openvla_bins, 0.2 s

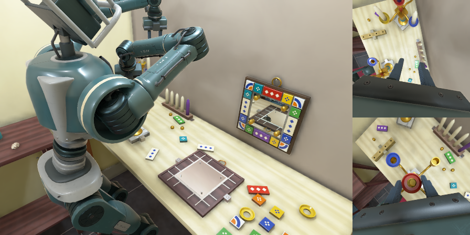R -211 -142 1046, -9 55 83, 98 -10 17, 51. L -108 -379 1149, -6 71 70, 97 -13 22, 39. Base. Camera 707, 1 -85 -53

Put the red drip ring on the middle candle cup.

128 130 130 128 128 128 111 128 128 128 128 128 128 91 128 128 128
